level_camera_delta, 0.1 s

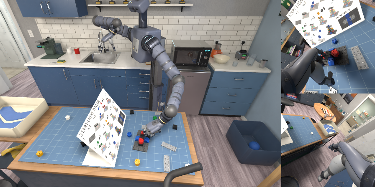R -273 372 1149, 0 100 0, -91 0 -41, 96, tips 15 -12 123, 21 106 124, 4 106 125, -13 107 122, -28 104 102. L 67 746 599, 1 100 0, 98 -1 20, 33, tips 16 -15 108, 15 -84 121, 7 -43 74, -10 -40 66, -22 -39 60. Base. Camera 819, 0 57 82, 100 1 0

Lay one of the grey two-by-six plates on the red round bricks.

R500500500 L552514476499454501494t500497499i501506490m500500500r500500500l500500500 B500500500
